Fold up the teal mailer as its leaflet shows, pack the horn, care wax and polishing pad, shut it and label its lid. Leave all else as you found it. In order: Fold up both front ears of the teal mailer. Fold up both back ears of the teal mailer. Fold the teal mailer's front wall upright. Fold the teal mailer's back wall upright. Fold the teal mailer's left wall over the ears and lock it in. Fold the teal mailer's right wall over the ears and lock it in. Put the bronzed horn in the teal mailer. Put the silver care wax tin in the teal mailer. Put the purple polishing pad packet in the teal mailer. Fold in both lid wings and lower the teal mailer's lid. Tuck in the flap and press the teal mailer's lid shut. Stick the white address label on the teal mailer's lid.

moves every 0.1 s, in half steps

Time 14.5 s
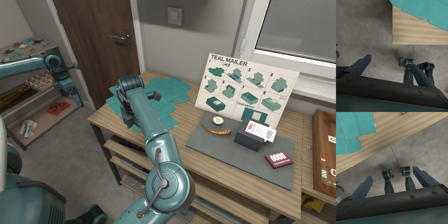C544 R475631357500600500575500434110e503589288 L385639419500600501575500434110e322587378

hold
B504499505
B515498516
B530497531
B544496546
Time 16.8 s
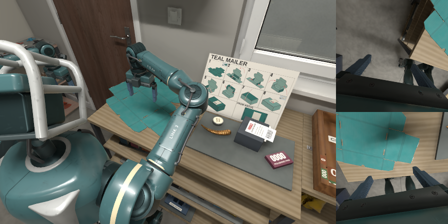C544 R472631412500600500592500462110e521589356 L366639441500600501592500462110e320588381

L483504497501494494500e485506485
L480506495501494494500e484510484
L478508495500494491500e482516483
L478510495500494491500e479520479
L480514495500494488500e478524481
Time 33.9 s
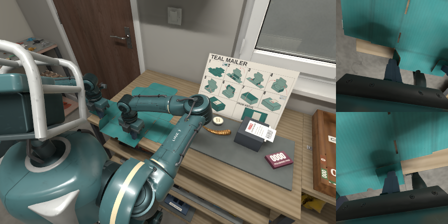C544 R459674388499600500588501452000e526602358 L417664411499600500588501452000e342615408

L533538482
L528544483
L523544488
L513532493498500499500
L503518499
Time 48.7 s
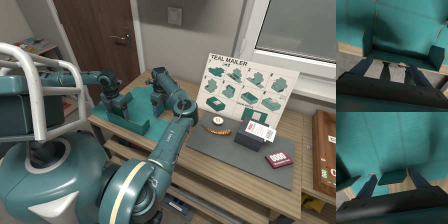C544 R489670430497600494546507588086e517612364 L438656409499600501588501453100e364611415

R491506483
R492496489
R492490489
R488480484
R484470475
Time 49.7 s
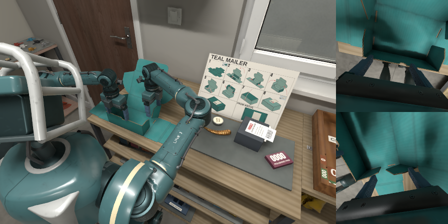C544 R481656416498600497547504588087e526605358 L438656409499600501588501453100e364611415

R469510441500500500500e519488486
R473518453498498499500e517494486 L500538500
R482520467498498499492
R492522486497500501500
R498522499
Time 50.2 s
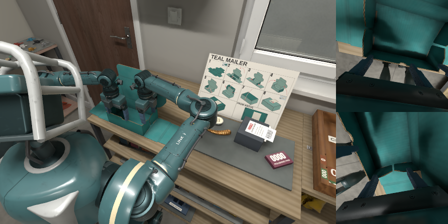C544 R476658407500600500546500589078e530603355 L438656409499600501588501453100e364611415

hold
hold
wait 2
L499512502501500507460
L495490504501500507460
L468474521502498505460
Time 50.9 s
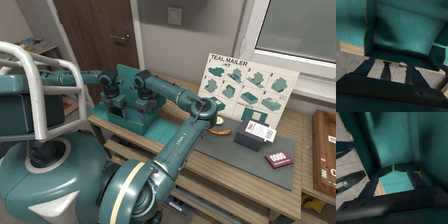C544 R476658407500600499546501589078e530603355 L437655409497600501588503453084e365611416

R501520503497500501504 L442466539502500501460
R503520504500500500500 L423482548500500500460
R502520505 L418498553498500499460
L417506554498500499460e424508471
L417508554500500500460e432502469
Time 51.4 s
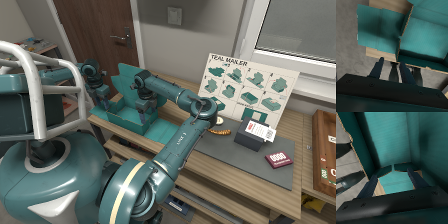C544 R476658407500600500546500589082e530603355 L416651422499600500588501453039e346611410

R501520503 L422512557500500500460
L426518562500500500466
L436530570
L445538574
L453544577500500500500
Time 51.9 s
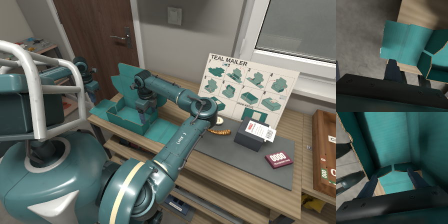C544 R476658407500600500546500589082e530603355 L398658440499600500588501453000e334615404

L455548576
L462558568
L469568556500500500500
L484568532
L496560511e500512500
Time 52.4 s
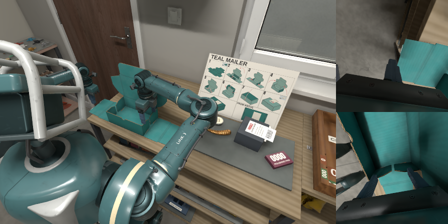C544 R476658407500600501546499589082e530603355 L390674454499600499588500453000e334620404

L501538503
hold
hold
hold
L515500494
L525500489
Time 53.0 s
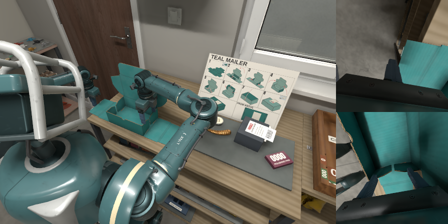C544 R476658407500600501546499589082e530603355 L390677454499600500588501453000e335621404

L520500493
L511500497498500499500
L511488497
L512474495
L517460494
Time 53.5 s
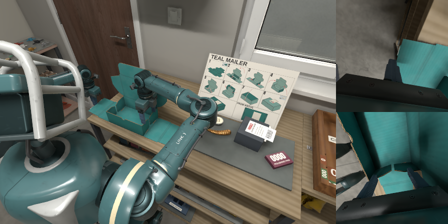C544 R476658407500600500546499589082e530603355 L392674452499600500589501454000e335620404

L523454492
L529456489
L536462485
L546480480
L555502476
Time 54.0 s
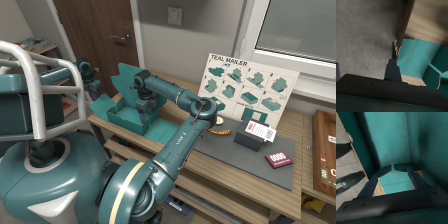C544 R476658407500600501546499589082e530603355 L397663450499600500589501454000e338617406

L561520472e526502515
L549520477e521502512
Re499508502 L534494485e516492509
L524474490498500499513
L526456490
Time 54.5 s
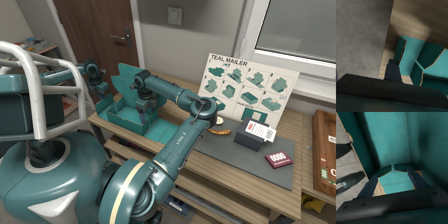C544 R476658407500600500546500589082e530603355 L409661444499600500589501454001e344615409

L537454484498500499528
L540464481
L546474480500500500525
L549486477
L549498477498500499523
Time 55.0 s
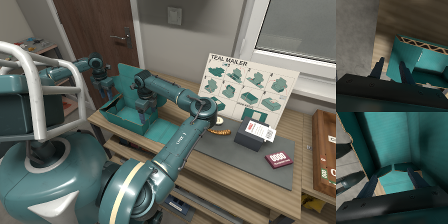C544 R476658407500600500546500589083e530603355 L420652438499600500589501454044e351612412

L549512477
L546522480500500500517
L529526489504500497500
L515526497507500495487
L514520499510500494500e494502499
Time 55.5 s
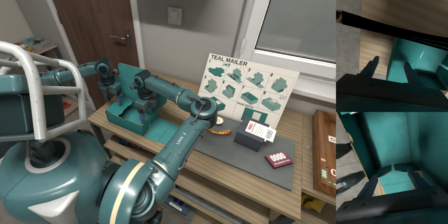C544 R476658407500600500546500589082e530603355 L429656433501600503589500454069e356614414

L524514498514500492475e498494499
L522514501519500490500e492502498
L514516508523500488487e484512496
L508524514524498486500e474510493
L505532519524500486492e473514492
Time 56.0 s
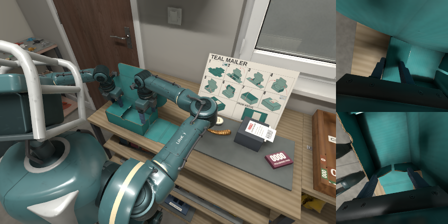C544 R476658407500600501546500589082e530603355 L433659433511597521589500454038e353614413

L503538520525500489500
L505542519524500486495
L502538517524500486500
L503536515522502489490
L499530513513500493490
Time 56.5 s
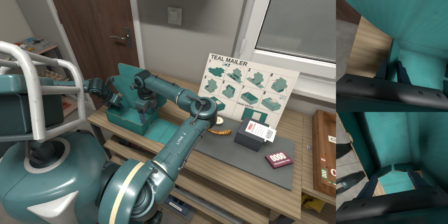C544 R476658407500600501546500589082e530603355 L433665437522588543588501453024e346619410

L497528514504500497490
L495528513500498500490
L494528515500498500490
L494528515499500502490
L497528514499500502490
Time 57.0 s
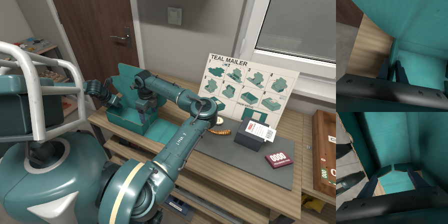C544 R476658407499600501546500589082e530603355 L433665437524586544588500453018e345619410

L497528514
hold
hold
hold
hold
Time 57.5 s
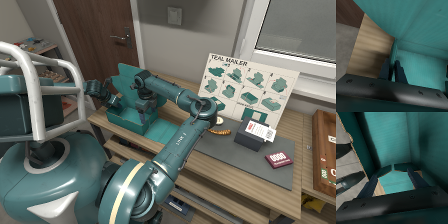C544 R476658407500600501546500589082e530603355 L432665437523586545588500453015e344619409

hold
hold
hold
L500526512497498501504
hold
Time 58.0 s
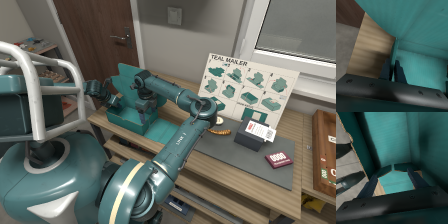C544 R476658407500600501546500589082e530603355 L432666438524586544588500453012e344619409

hold
L501530510499500502500
L501538510
L501550510
L501566510
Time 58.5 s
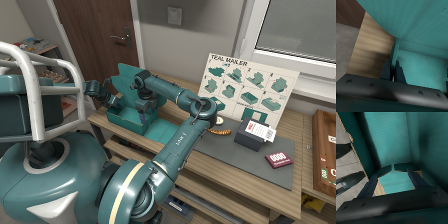C544 R476658407500600501546500589082e530603355 L432666438524586545588500453011e343620409

L501578510
L502584508
L502578505
L501564503491500504510
L501556503491500504504
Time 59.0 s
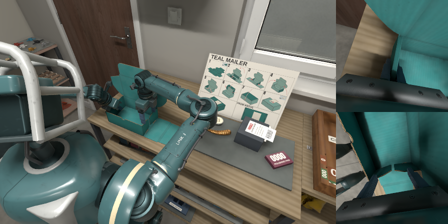C544 R476658407500600501546500589082e530603355 L432671438524585546589500454013e344622409

hold
hold
L501540510
hold
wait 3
R503522504498500499486
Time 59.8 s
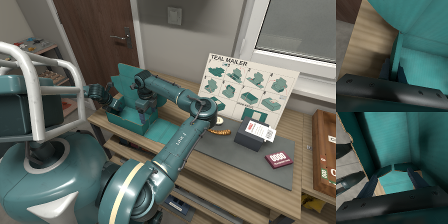C544 R476658407500600501546500589082e530603355 L432672438523588542588499453014e345622409

R503524504 L501538510504500500486
L501530507
R508522511501500498460 L500522504
R508510511501500498460 L503520502
R505494507501500498460
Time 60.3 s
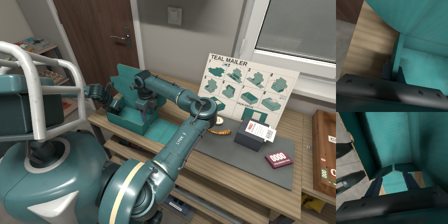C544 R476658407499600499546501589050e530603355 L431672438521588543589501454009e345622410

R502472505501500498460
R502454501500504500460
R517468494500518500500
R536490485500534500500
R552502476500552500500 L503520504
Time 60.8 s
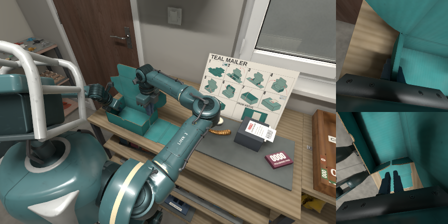C544 R480651406500600500557500582005e532600352 L432672438522588542588501453009e345622409

R562502471500564500500e547492453
R566502468500568500500e544488449
R565502470500570500500 L503520504504498497500
R561510472498568499500
R559518471498568499500
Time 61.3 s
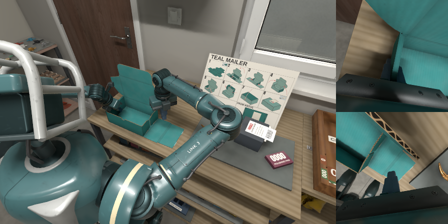C544 R497652397499600500594501533000e544599339 L432672438522588543588501453009e345622410

R559530471500570500500 L500520504
R559538471500570500500
R553544475498570499500e527512456
R547546478498566499500
R538556480498552499500
